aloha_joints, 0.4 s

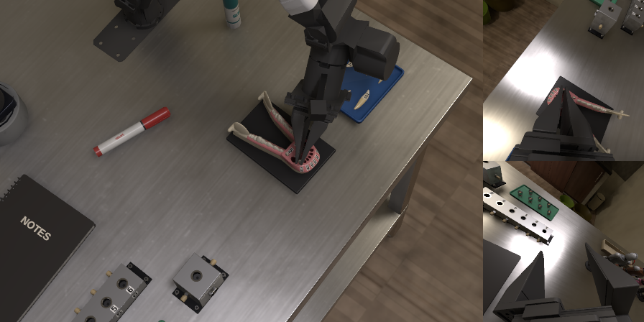R joints -46 -68 164 37 48 106, 275 -311 130, 86 8 -51, 41 -70 58, 75. L joints -11 23 109 41 48 101, 455 226 55, 21 -64 -74, -94 -33 2, 5. Camera 749 -150 1166, -30 26 -92, 78 62 -8
[-0.185, 0.409, 1.906, 0.712, 0.843, 1.770, 0.06, -0.794, -1.192, 2.862, 0.651, 0.834, 1.843, 1.00]

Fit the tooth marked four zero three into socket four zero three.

[-0.186, 0.414, 1.909, 0.708, 0.844, 1.770, 0.05, -0.794, -1.192, 2.862, 0.651, 0.834, 1.843, 1.00]
